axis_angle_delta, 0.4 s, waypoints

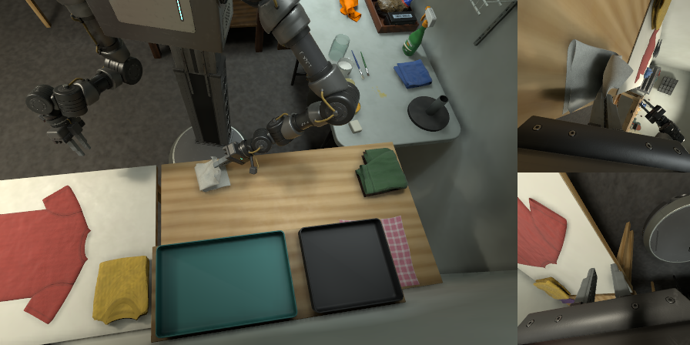R 376 -314 912, 34 25 -91, -94 4 -34, 26. L 331 169 857, 35 -76 -54, 22 -49 84, 2. Base. Camera 744 345 1831, -39 -1 -92, -15 99 5

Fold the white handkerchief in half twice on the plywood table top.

right position: 0.0 0.0 0.0
left position: 0.0 0.0 -0.1; rotation: 0.85 0.52 0.01 0.2; gripper: 0.0
base: 0.0 0.0 0.0
